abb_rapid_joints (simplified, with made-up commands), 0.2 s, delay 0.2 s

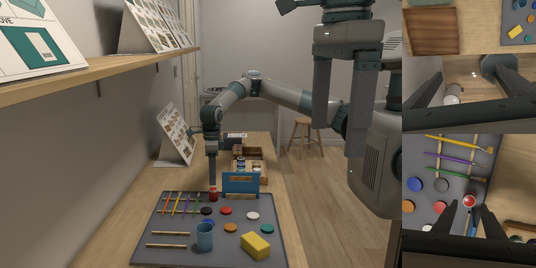R joints 111 43 -114 107 -78 77 62, 584 -236 100, 0 0 -100, -4 -100 0, 53. L joints 165 56 -122 100 134 -115 42, 395 396 476, 0 0 -100, 0 -100 0, 128. Torso joints 605. Base. Camera 594 861 627, 3 -95 -30, -100 -2 -4
T_ROB_R: MoveAbsJ [111.2,42.6,-113.9,107.3,-77.6,76.7,62.2], v10, fine, tool0;
T_ROB_R: g_MoveTo 53.4;
T_ROB_L: MoveAbsJ [164.5,55.5,-122.4,99.7,133.9,-115.3,42.5], v10, fine, tool0;
T_ROB_L: g_MoveTo 128.0;
Set_torso [605.3];
Set_base [0.0,0.0,0.0];

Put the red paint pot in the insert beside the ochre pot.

T_ROB_R: MoveAbsJ [107.9,42.4,-115.7,107.6,-81.2,73.3,63.6], v150, fine, tool0;
T_ROB_L: MoveAbsJ [164.5,55.5,-122.4,99.5,133.9,-115.4,42.4], v10, fine, tool0;
